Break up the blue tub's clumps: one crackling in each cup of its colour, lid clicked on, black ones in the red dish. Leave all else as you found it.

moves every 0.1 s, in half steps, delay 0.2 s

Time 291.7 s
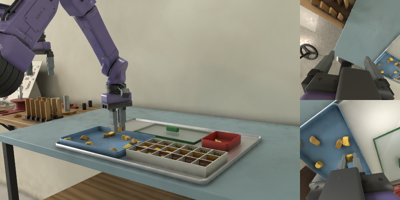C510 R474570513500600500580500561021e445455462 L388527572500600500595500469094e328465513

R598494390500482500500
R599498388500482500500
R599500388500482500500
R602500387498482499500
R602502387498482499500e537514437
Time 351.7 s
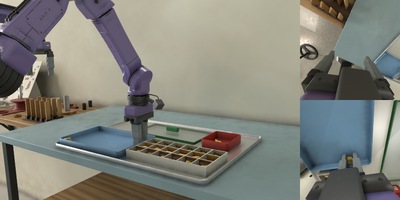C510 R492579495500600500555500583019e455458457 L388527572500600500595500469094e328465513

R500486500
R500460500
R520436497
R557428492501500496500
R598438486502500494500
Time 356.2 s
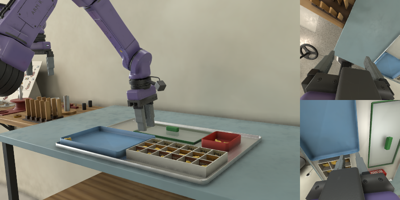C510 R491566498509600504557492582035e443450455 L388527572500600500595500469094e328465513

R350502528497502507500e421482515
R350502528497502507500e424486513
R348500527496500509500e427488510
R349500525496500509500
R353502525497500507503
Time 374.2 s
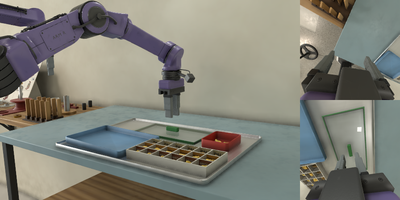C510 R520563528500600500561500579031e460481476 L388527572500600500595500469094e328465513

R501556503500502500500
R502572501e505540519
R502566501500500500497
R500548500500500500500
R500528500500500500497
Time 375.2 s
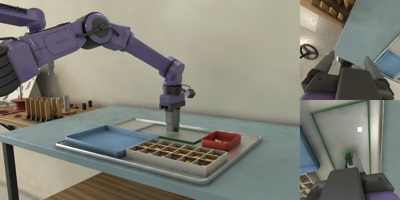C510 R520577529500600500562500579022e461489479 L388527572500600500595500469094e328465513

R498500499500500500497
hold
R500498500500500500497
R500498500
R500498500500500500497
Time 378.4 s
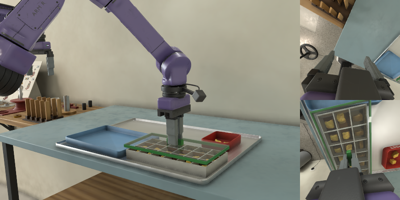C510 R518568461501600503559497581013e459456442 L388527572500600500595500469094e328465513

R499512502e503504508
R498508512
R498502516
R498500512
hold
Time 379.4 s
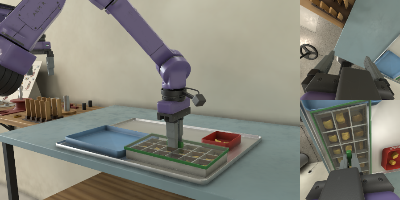C510 R518570463500600503559497581013e459457445 L388527572500600500595500469094e328465513

R506500496
R512500492
R512510492
R507522494
R503528497
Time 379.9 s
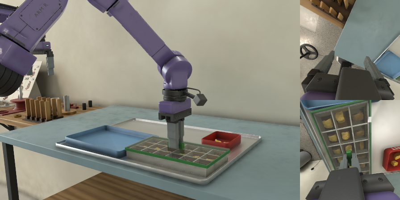C510 R519571462500600500559500581013e460458447 L388527572500600500595500469094e328465513

R501526498
R501530498
R501534498
R501532498
hold
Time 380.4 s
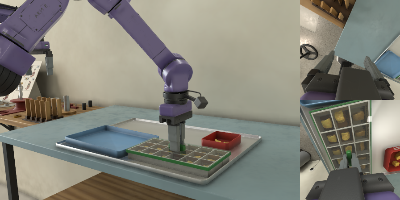C510 R519572462501600500559500581014e462459447 L387527572500600500595500469094e328465513

R501532498
R501530498
R501518498
R501506498
R501498498
R501490498
hold
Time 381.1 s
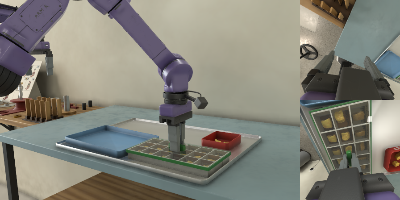C510 R519572462500600500559500581014e461459447 L387527572500600500595500469094e328465513

hold
R500492500
hold
R500496500
hold
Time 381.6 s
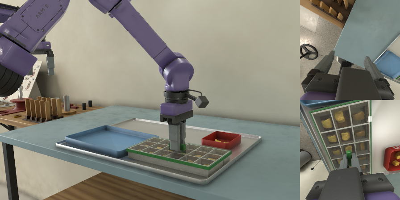C510 R520571462500600500559500581013e461458446 L388527572500600500595500469094e328465513

hold
hold
R498502499
R500506500500500500522
hold
R500504500
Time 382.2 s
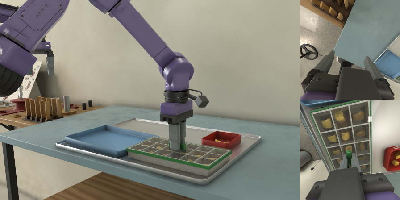C510 R520572462500600500559500581022e461458446 L388527572500600500595500469094e328465513

hold
R498496499
R498472499
R500442500
R500416500e458466492
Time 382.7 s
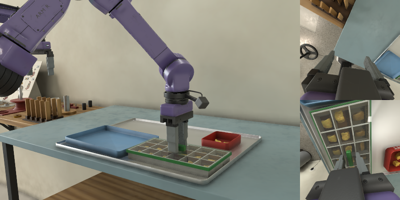C510 R520572462500600500559500581035e461459446 L388527572500600500595500469094e328465513

R500400500e452462492
R498394499e445464504
R500392500e442470516
R500396500e446476524
R499406502e452482524
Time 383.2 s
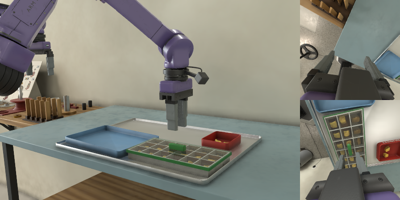C510 R520552461500600500559500581035e451451446 L388527572500600500595500469094e328465513

R499434502e468490517
Re483496511
hold
hold
hold
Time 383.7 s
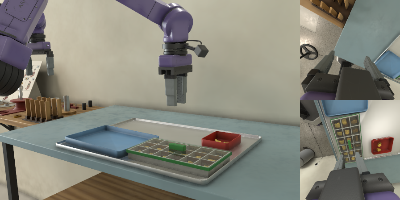C510 R520540462500600500559500581035e445449449 L388527572500600500595500469094e328465513

hold
hold
hold
hold
hold
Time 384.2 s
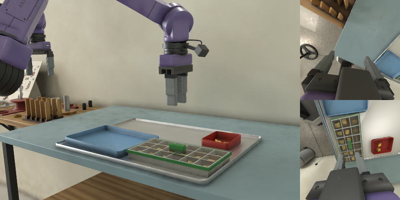C510 R520540462500600500559500581035e445449449 L388527572500600500595500469094e328465513

hold
hold
hold
hold
hold
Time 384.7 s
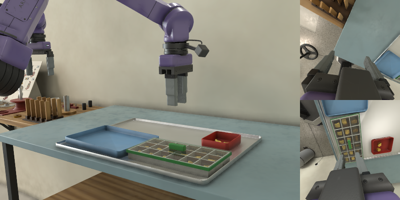C510 R520540462500600500559500581035e445449449 L388527572500600500595500469094e328465513

done
